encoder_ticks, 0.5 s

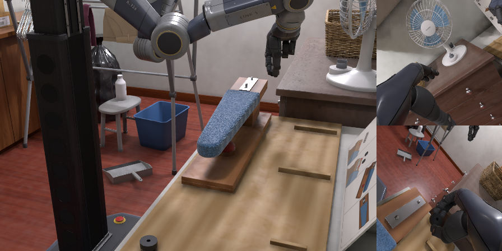R joints -22 55 14 54 27 -109 -87, 522 29 170, 0 -1 -100, -34 94 -1, 22, tips 15 28 124, 24 65 125, 6 64 125, -10 41 57, -22 41 52. L joints 34 3 35 137 52 -103 -40, 323 358 242, 34 0 -94, -94 0 -34, 96, tips 15 12 123, 21 -106 124, 4 -106 125, -13 -107 122, -28 -104 102. Torso joints 640. Base. Camera 705 -1077 477, -33 86 -39, 93 36 -1
1799,2671,2204,2658,2354,803,1057,22,15,28,124,24,65,125,6,64,125,-10,41,57,-22,41,52,2439,2079,2442,3604,2640,874,1594,96,15,12,123,21,-106,124,4,-106,125,-13,-107,122,-28,-104,102,640,0,0,2048

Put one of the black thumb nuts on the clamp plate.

1869,2740,1931,2536,2572,733,883,7,16,45,119,23,56,123,6,56,122,-11,43,56,-21,41,52,2439,2082,2442,3604,2640,871,1596,96,15,12,123,21,-106,124,4,-106,125,-13,-107,122,-28,-104,102,639,0,0,2048
